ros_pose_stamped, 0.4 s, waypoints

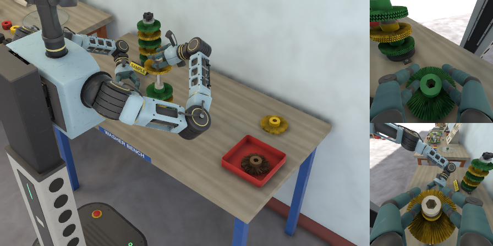R 468 6 281, -15 87 -47, 98 17 0, 38, tips 19 -27 131, 19 27 131, -19 28 131, -19 -27 131. L 438 171 42, -45 -76 -47, -86 51 -1, 41, tips 19 27 131, 19 -30 131, -19 -30 131, -19 28 131. Base. Camera -528 -1114 1244, 54 53 -66, 69 -72 0
right_pose: {position: {x: 0.4678, y: 0.0064, z: 0.2807}, orientation: {x: -0.551, y: -0.659, z: -0.331, w: 0.391}}
right_gripper: {position: 0.0384}
right_thumb: {thumb_x: 0.0186, thumb_y: -0.0273, thumb_z: 0.1308}
right_index: {index_x: 0.0186, index_y: 0.0273, index_z: 0.1310}
right_middle: {middle_x: -0.0186, middle_y: 0.0280, middle_z: 0.1311}
right_ring: {ring_x: -0.0186, ring_y: -0.0275, ring_z: 0.1308}
left_pose: {position: {x: 0.4379, y: 0.1705, z: 0.0416}, orientation: {x: 0.421, y: -0.746, z: 0.257, w: 0.448}}
left_gripper: {position: 0.0414}
left_thumb: {thumb_x: 0.0188, thumb_y: 0.0275, thumb_z: 0.1314}
left_index: {index_x: 0.0186, index_y: -0.0301, index_z: 0.1314}
left_middle: {middle_x: -0.0186, middle_y: -0.0301, middle_z: 0.1311}
left_ring: {ring_x: -0.0186, ring_y: 0.0281, ring_z: 0.1311}
base: {forward: 0.0000, left: 0.0000, turn_left: 0.000}

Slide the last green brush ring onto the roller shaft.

right_pose: {position: {x: 0.4682, y: 0.0060, z: 0.2354}, orientation: {x: -0.559, y: -0.651, z: -0.334, w: 0.390}}
right_gripper: {position: 0.0385}
right_thumb: {thumb_x: 0.0186, thumb_y: -0.0274, thumb_z: 0.1308}
right_index: {index_x: 0.0186, index_y: 0.0274, index_z: 0.1309}
right_middle: {middle_x: -0.0186, middle_y: 0.0220, middle_z: 0.1301}
right_ring: {ring_x: -0.0186, ring_y: -0.0220, ring_z: 0.1303}
left_pose: {position: {x: 0.4387, y: 0.1714, z: 0.0424}, orientation: {x: 0.423, y: -0.746, z: 0.253, w: 0.448}}
left_gripper: {position: 0.0167}
left_thumb: {thumb_x: 0.0188, thumb_y: 0.0209, thumb_z: 0.1293}
left_index: {index_x: 0.0186, index_y: -0.0186, index_z: 0.1288}
left_middle: {middle_x: -0.0186, middle_y: -0.0189, middle_z: 0.1287}
left_ring: {ring_x: -0.0186, ring_y: 0.0175, ring_z: 0.1287}
base: {forward: -0.0001, left: -0.0002, turn_left: 0.000}
